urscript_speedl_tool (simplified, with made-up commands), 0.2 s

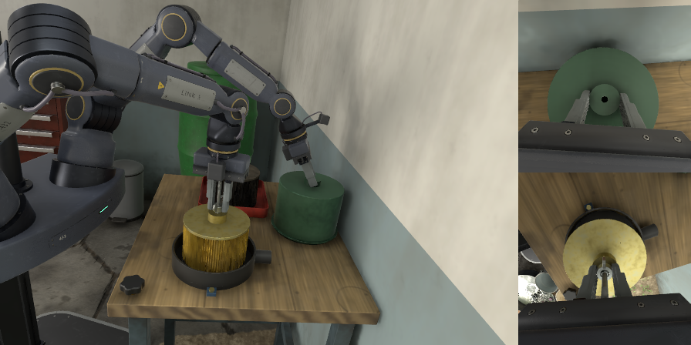R -47 371 685, 0 100 0, 98 0 -20, 22. L 192 368 888, 50 87 -4, -8 0 -100, 45. Base. Camera 526, 5 38 92, 99 -12 0

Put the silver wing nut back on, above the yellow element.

right: speedl(in_tool([0.000, 0.000, 0.000, 0.00, 0.00, 0.00]), a=5)
right: rq_move(121)
left: speedl(in_tool([0.000, 0.000, 0.000, 0.00, 0.00, 0.00]), a=5)
left: rq_move(174)
set_base([0.000, 0.000, 0.00])
